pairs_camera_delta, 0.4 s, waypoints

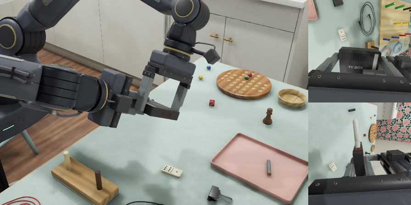R -30 4 797, 63 14 77, 32 -94 -9, 20. L 9 13 793, -32 94 9, -63 -14 -76, 110. Camera 606, 0 -83 -55

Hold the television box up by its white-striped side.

R: position x=+0 y=-1 z=-2 rotation rx=+0.5 ry=+0.3 rz=-0.4 grip=-20 | L: position x=+22 y=-40 z=-4 rotation rx=-0.4 ry=+0.8 rz=-1.1
